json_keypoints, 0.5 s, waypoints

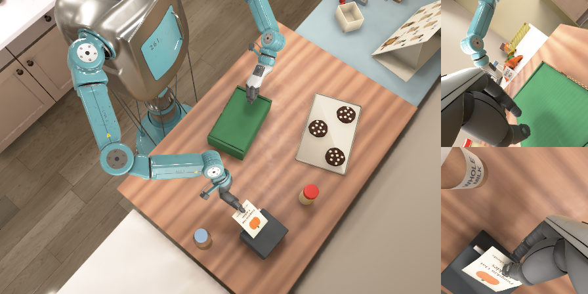R 599 -360 1018, 89 -24 -38, -36 10 -93, 0, tips 15 43 124, 17 53 125, 6 44 67. L 454 37 1030, 15 -35 -93, 7 94 -34, 6, tips 15 -32 124, 15 -62 125, 6 -44 74. Base. Camera 675 -604 2250, -18 31 -93, 89 46 -2
{"right": {"points": [492.0, -331.4, 1062.9, 603.0, -361.3, 1027.1, 595.7, -359.3, 1008.5], "thumb": [15.0, 42.8, 124.0], "index": [16.6, 52.9, 124.9], "middle": [6.2, 43.6, 67.0]}, "left": {"points": [435.6, 79.0, 1141.4, 455.1, 49.7, 1025.9, 453.2, 25.2, 1034.8], "thumb": [14.7, -31.8, 124.0], "index": [15.3, -62.2, 125.3], "middle": [6.3, -43.7, 74.2]}, "base": [0.0, 0.0, 0.000]}

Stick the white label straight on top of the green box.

{"right": {"points": [479.9, -328.1, 1089.2, 591.0, -358.1, 1053.5, 583.5, -356.0, 1034.5], "thumb": [16.5, 55.6, 119.1], "index": [18.6, 41.5, 120.2], "middle": [6.5, 43.6, 64.3]}, "left": {"points": [435.3, 79.2, 1141.5, 454.8, 50.0, 1026.0, 452.9, 25.4, 1034.9], "thumb": [14.8, -31.1, 124.0], "index": [14.9, -62.7, 125.3], "middle": [6.2, -43.6, 74.2]}, "base": [0.0, 0.2, 0.000]}
